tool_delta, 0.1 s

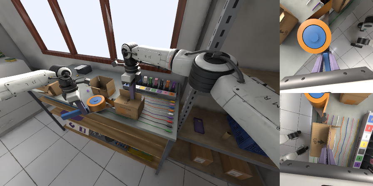R -41 360 429, 0 100 0, 36 0 93, 2. L -337 438 382, 3 100 2, 50 0 -86, 22. Base. Head -7 38. Camera 480, 0 61 79, 100 0 0

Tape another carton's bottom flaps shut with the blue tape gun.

R500498505501500499498 L500499498500501500478 B500500500
